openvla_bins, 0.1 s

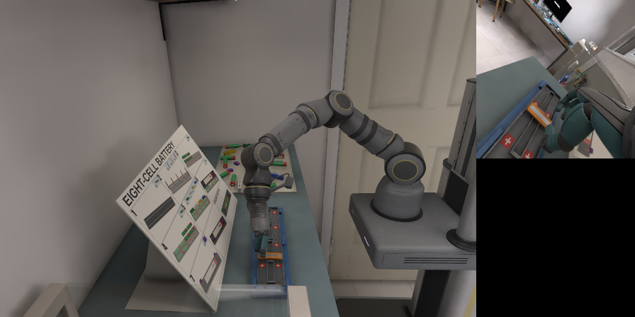R 58 211 708, 6 91 40, -11 41 -91, 17, tips 14 19 91, 14 60 92, 5 36 63. Base. Camera 1389, -6 -91 -41

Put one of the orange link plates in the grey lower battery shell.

128 132 130 128 128 128 52 128 128 128 128 128 128 128 128 128 128 128 128
